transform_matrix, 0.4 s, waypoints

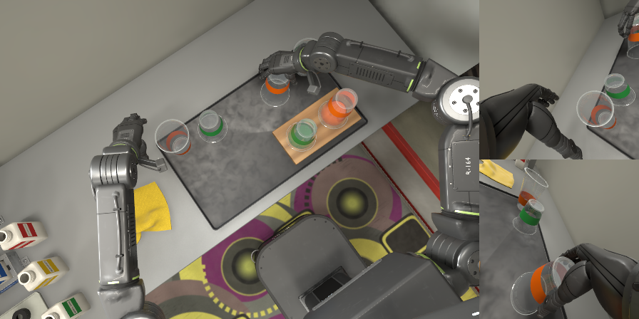R 647 -192 123, 0 0 -100, 75 66 0, 81, tips 13 -7 104, 18 86 105, 3 86 105, -10 86 102, -23 85 87. L 671 199 241, 0 0 -100, -90 44 0, 81, tips 13 11 103, 17 -89 104, 3 -90 105, -10 -90 102, -24 -88 86. Base. Camera 388 95 1025, 14 -7 -99, -57 -82 -2
right matrix: -0.664 0.748 0.000 0.647 0.748 0.664 -0.001 -0.192 -0.001 -0.001 -1.000 0.123; gripper: 0.081; thumb: 0.013 -0.007 0.104; index: 0.018 0.086 0.105; middle: 0.003 0.086 0.105; ring: -0.010 0.086 0.102; little: -0.023 0.085 0.087
left matrix: -0.441 -0.898 0.001 0.671 -0.898 0.441 0.004 0.199 -0.004 0.001 -1.000 0.241; gripper: 0.081; thumb: 0.013 0.011 0.103; index: 0.017 -0.089 0.104; middle: 0.003 -0.090 0.105; ring: -0.010 -0.090 0.102; little: -0.024 -0.088 0.086
base: 0.000 0.000 0.000

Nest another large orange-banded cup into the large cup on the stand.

right matrix: -0.674 0.738 -0.004 0.647 0.738 0.674 0.000 -0.191 0.003 -0.003 -1.000 0.123; gripper: 0.072; thumb: 0.013 -0.002 0.104; index: 0.018 0.082 0.105; middle: 0.003 0.081 0.105; ring: -0.010 0.081 0.102; little: -0.023 0.084 0.087
left matrix: -0.441 -0.898 0.001 0.672 -0.898 0.441 0.004 0.198 -0.004 0.001 -1.000 0.241; thumb: 0.012 0.011 0.103; index: 0.017 -0.090 0.103; little: -0.024 -0.088 0.085
